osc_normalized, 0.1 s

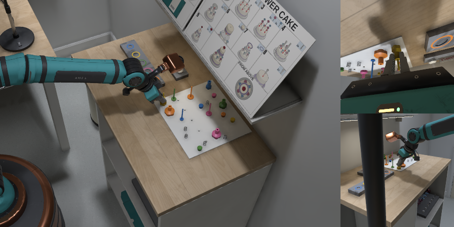R 797 -124 43, 53 -8 -84, 15 99 0, 14. Camera 226 -1099 1415, 33 52 -79, 87 -48 4

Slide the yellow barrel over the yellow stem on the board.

[0.000, 0.000, 0.000, 0.000, 0.000, 0.000, 0.48]
